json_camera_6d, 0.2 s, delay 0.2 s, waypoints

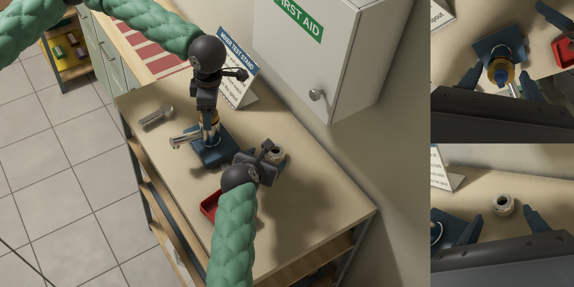R 138 39 1268, 40 -24 89, 88 37 -30, 79. L -16 -77 1259, 1 61 79, -11 79 -61, 72. Base. Camera 1090, -1 -61 -79
{"right": {"position": [0.138, 0.039, 1.268], "rotation": [0.255, -0.900, -0.355, 0.882, 0.367, -0.296], "gripper": 0.079}, "left": {"position": [-0.016, -0.077, 1.259], "rotation": [0.994, 0.077, -0.072, -0.105, 0.785, -0.610], "gripper": 0.072}, "base": [0.000, 0.000, 0.000]}

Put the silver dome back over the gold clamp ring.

{"right": {"position": [0.140, 0.038, 1.273], "rotation": [0.256, -0.901, -0.349, 0.879, 0.368, -0.305], "gripper": 0.079}, "left": {"position": [-0.017, -0.080, 1.255], "rotation": [0.995, 0.074, -0.072, -0.103, 0.788, -0.607], "gripper": 0.072}, "base": [0.000, 0.000, 0.001]}
